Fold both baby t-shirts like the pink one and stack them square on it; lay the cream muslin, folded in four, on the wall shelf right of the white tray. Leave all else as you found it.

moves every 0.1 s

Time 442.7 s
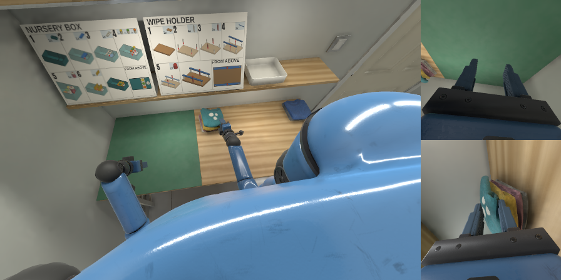C560 R517691394478538590509592463031e544652265 L411669310493591540401500485052e445652223

hold
hold
hold
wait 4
R502500492
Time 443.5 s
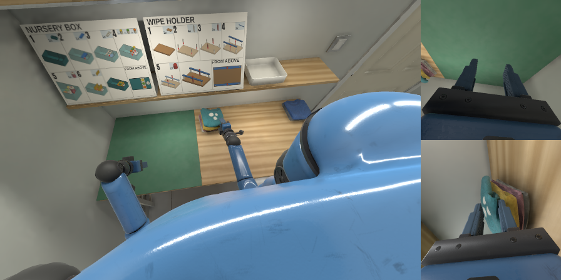C560 R518690394478538590509592463031e544652265 L411669310493591540401500485052e445652223

R504500485500501501500
R505499480
R505498477499501501503
R506497478495503505500
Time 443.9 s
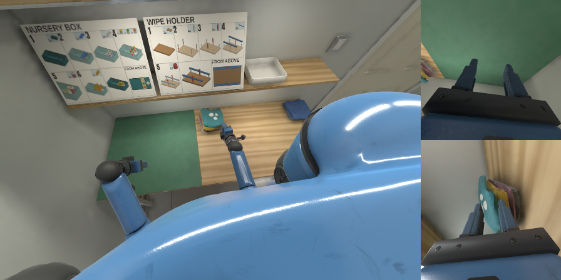C560 R520690385478539589506592461032e545652257 L411669310493591540401500485052e445652223

R506497482491506510504
R506495485488508511500
R505493487487508511500
R505491488488507511500
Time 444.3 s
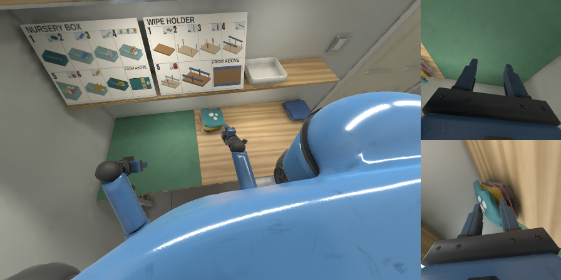C560 R522687378481551584486583446035e546651251 L411669310493591540401500485052e445652223

R505490488488507511504
R505490488488507510500
R505490489488508510500
R505490489488508511500
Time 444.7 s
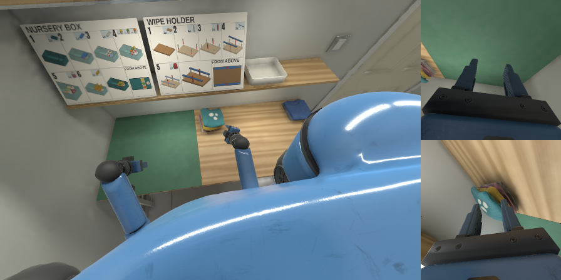C560 R524683373481563575466568435039e545650250 L411669310493591540401500485052e445652223

R505490489488507511503
R505491488488508510500
R504491487488510509500
R504492487489512508500
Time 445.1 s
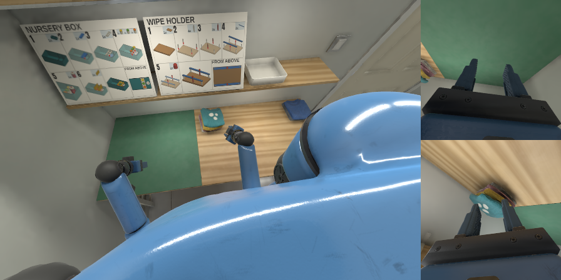C560 R527679367480573566448549430042e544651250 L411669310493591540401500485052e445652223

R505492487489512507503
R505492486489512507500
R505493486489512507500
R504493486489512506500
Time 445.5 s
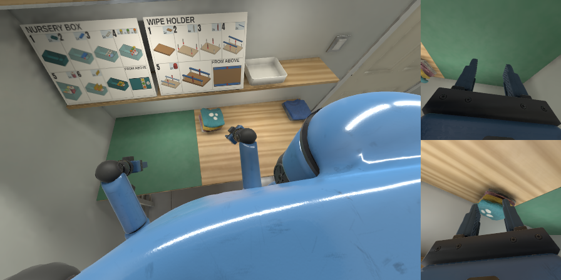C560 R529676361483581556430531435045e544651251 L411669310493591540401500485052e445652223

R504492486489512506500
R504493486489512507500
R504493486489512507504
R504493486489512507500
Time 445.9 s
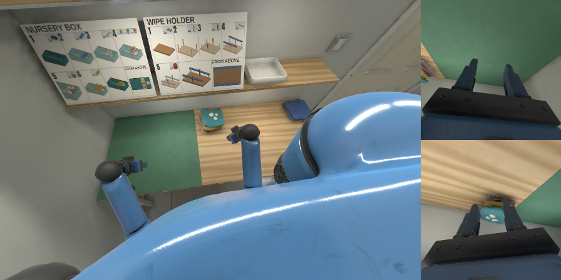C560 R530672355484588545417513446045e544651254 L411669310493591540401500485052e445652223

R504493486489512507500
R503494489491510505500
R501496493494506503500
R501499496497503502500
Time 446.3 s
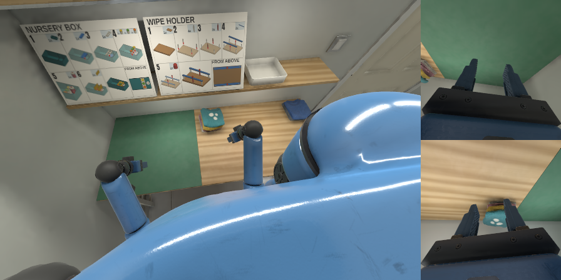C560 R531670351483591537410501457049e543652257 L411669310493591540401500485052e445652223

hold
R500500499
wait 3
B500499500
B499496499
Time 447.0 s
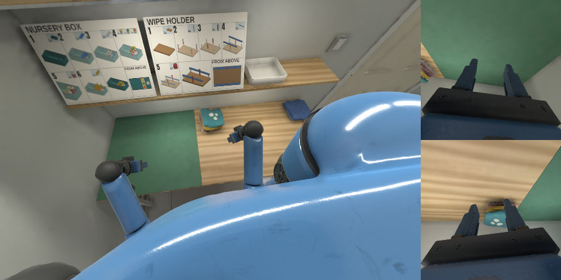C560 R532670350483591537410500457049e543652257 L411669310493591540401500485052e445652223

B498492498
B498487497
B497483496
B496479494
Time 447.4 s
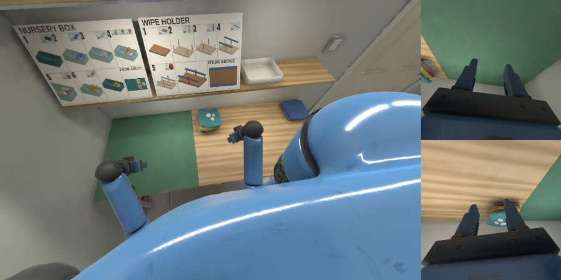C560 R532670350483591537410500457049e544652257 L411669310494591540401500485052e446652223

B495475493
B494471493
B494468492
B493465491
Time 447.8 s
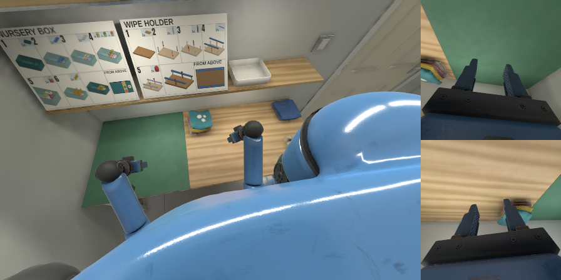C560 R532670350483591537410500457049e544652257 L411669310494591540401500485052e446652223

B492461490
B492458489
B492456488
B491454488
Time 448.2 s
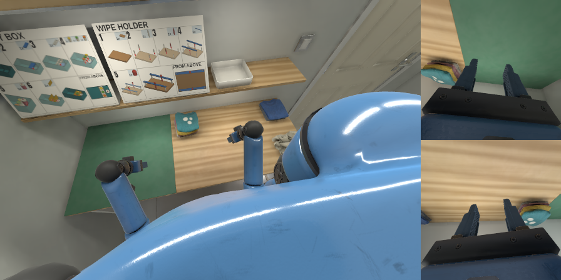C560 R532670350483591537410500457049e543652257 L411669310493591540401500485052e445652223

B490451488
B490449487
B490448486
B489448486
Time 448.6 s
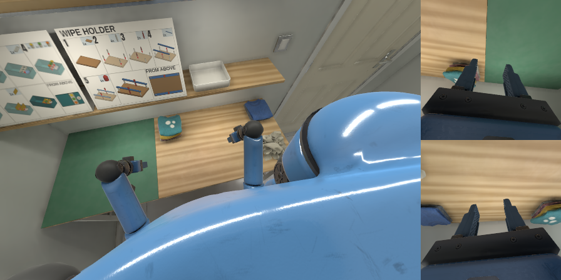C560 R532670350483591537410500457049e543652257 L411669310493591540401500485052e445652223

B489447486
B489446486
B489446486
B489446487
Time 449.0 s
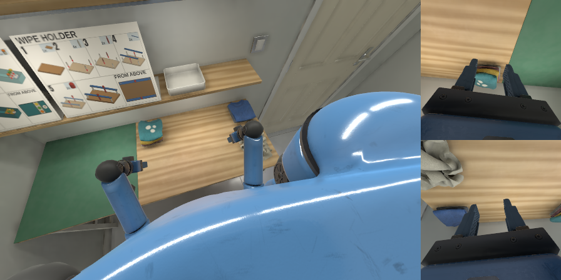C560 R532670350483591537410500457049e543652257 L411669310493591540401500485052e445652223

B490447487
B490448486
B490449486
B490451487
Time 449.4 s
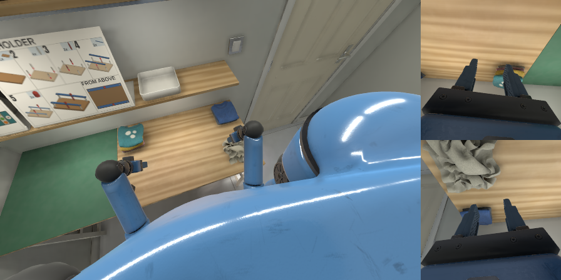C560 R531670350483591537410500457049e543652257 L411669310493591540401500485052e445652223

B490453488
B491455489
B492457489
B492460490
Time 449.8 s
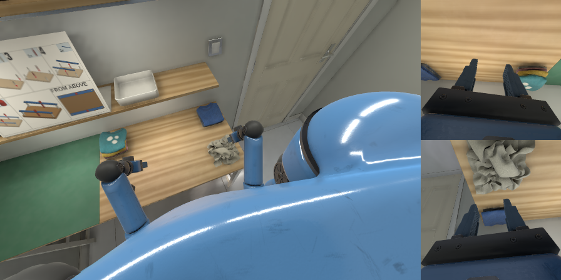C560 R531670350483591537410500457049e543652257 L411669310493591540401500485052e445652223

B493463490
B493466491
B494470492
B495474494
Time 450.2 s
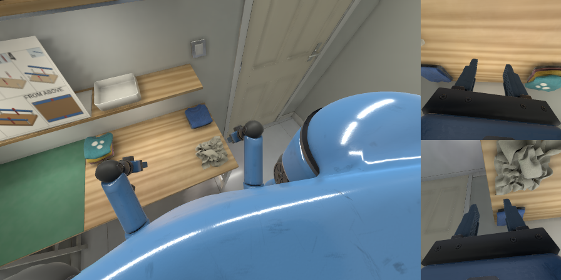C560 R531670350483591537410500457049e543652257 L410669310493591540401499485052e445652222

B496478494
B496482495
B497486496
B498490498
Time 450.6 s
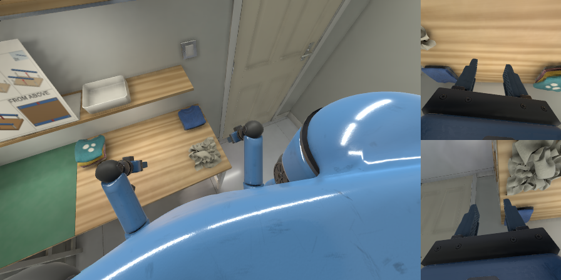C560 R531670350483591537410500457049e543652257 L410669310493591540401499485052e445652223

B499494499
hold
hold
hold
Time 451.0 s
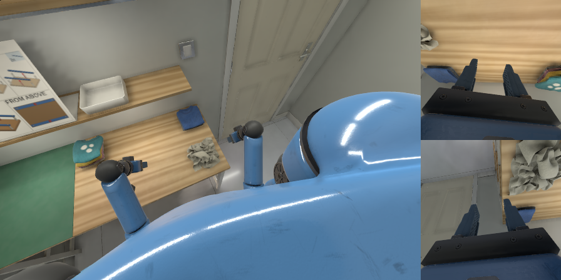C560 R531670350483591537410500457049e543652257 L411669310493591540401500485052e445652223

B494500500
B480500499
B464499498
B454499498
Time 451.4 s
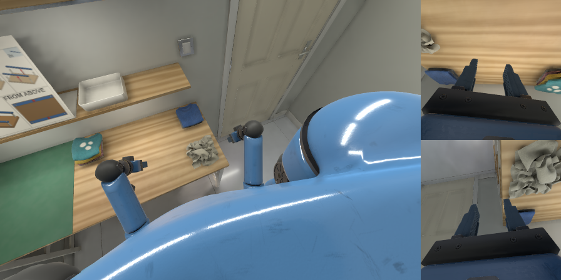C561 R532671349483592536410500457049e545651254 L411670309494592540401500485052e447652220

B451500499
B457501499
B470501499
B488500499
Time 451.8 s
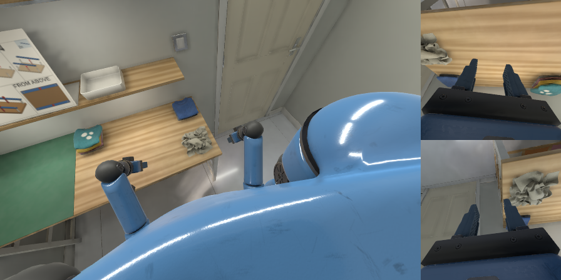C560 R531669352482591538410500457049e542652261 L410668312493591541401499485052e443652226

hold
hold
hold
hold
